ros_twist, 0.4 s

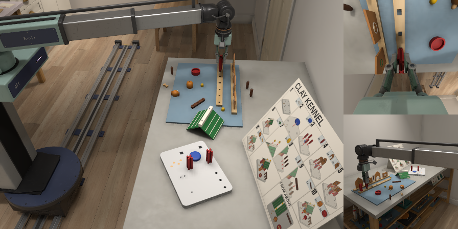R 986 229 82, 0 0 -100, -100 1 0, 15. Camera 936 -1012 826, -12 74 -66, 99 12 -4

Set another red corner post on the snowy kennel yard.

twist: {linear: {x: -0.048, y: -0.196, z: 0.097}, angular: {x: 0.00, y: 0.00, z: 0.15}}
gripper: {position: 0.010}
